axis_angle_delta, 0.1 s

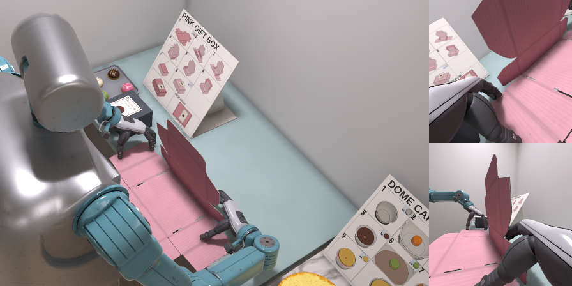R 424 -117 35, -32 69 -64, 62 67 41, 96, tips 21 -14 122, 22 106 124, 4 106 125. L 416 205 16, -4 -20 -98, -96 27 -1, 88, tips 15 4 124, 21 -97 125, 4 -102 125. Base. Camera -250 -691 1319, 50 44 -74, 74 -66 11

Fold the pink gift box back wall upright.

right position: 0.7 -0.2 -0.2; rotation: 0.48 0.73 -0.48 10.5; thumb: -1.0 -0.1 -0.1; index: 0.0 0.0 0.0; middle: 0.0 0.0 0.0
left position: -0.5 0.0 -0.8; rotation: 0.17 0.98 -0.13 2.1; gripper: 7.3; thumb: 0.0 -0.1 0.0; middle: -0.1 0.9 0.1
base: 0.0 0.0 0.0
